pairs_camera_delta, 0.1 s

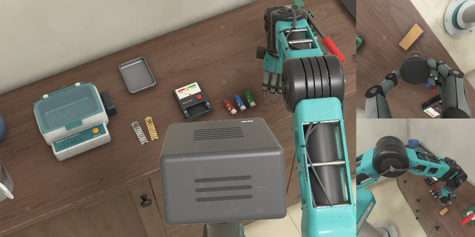R 256 -102 1419, 8 53 85, -28 83 -49, 53, tips 0 -35 122, 19 27 123, 0 33 123, -19 28 123. Camera 1244, -8 -53 -85

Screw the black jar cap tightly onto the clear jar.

position x=+1 y=+7 z=+11 rotation rx=+0.0 ry=+0.0 rz=+0.0 grip=-15 thumb thumb_x=+0 thumb_y=+10 thumb_z=-1 index index_x=+0 index_y=-2 index_z=+0 middle middle_x=+0 middle_y=-10 middle_z=-1 ring ring_x=+0 ring_y=-4 ring_z=+0
